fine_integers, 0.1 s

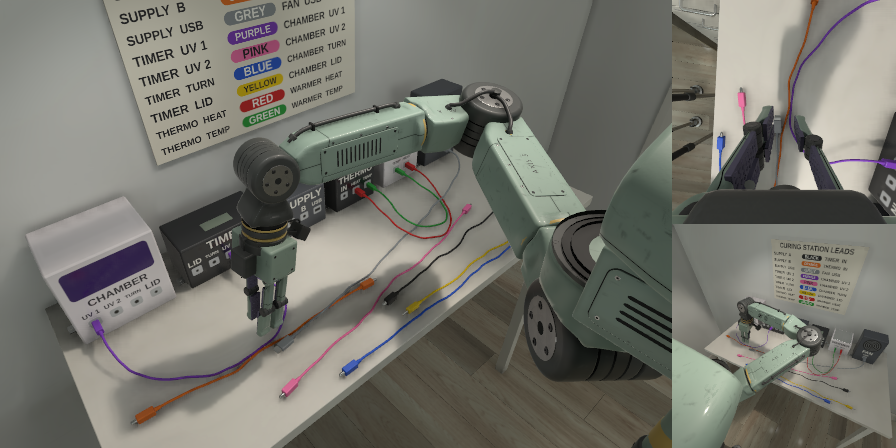R 595 207 95, -3 20 -98, 99 16 0, 26. Base. Camera 156 394 647, 61 -48 -63, -63 -77 -3
59534,20695,9491,-19333,-22638,-2006,2601,0,0,0

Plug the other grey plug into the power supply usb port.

59423,20008,8798,-19338,-22632,-2009,2601,21,-5,4
